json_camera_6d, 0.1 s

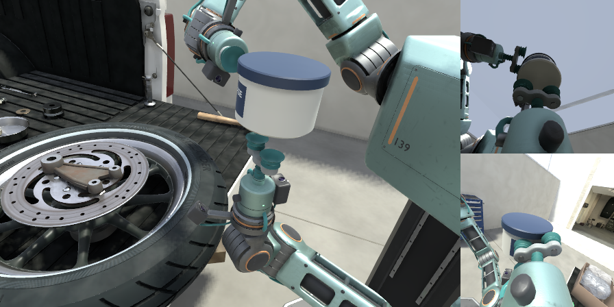R 22 -108 398, 33 53 -78, -79 -31 -54, 0. L 46 -10 417, 9 -85 -52, 33 52 -79, 40. Camera 592, 9 -84 -53
{"right": {"position": [0.022, -0.108, 0.398], "rotation": [0.527, -0.789, -0.315, -0.785, -0.310, -0.537], "gripper": 0.000}, "left": {"position": [0.046, -0.010, 0.417], "rotation": [-0.939, 0.099, -0.329, 0.331, 0.516, -0.790], "gripper": 0.040}}

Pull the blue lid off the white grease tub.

{"right": {"position": [0.023, -0.109, 0.397], "rotation": [0.523, -0.793, -0.312, -0.794, -0.321, -0.516], "gripper": 0.000}, "left": {"position": [0.049, -0.016, 0.413], "rotation": [-0.939, 0.098, -0.329, 0.331, 0.516, -0.790], "gripper": 0.040}}
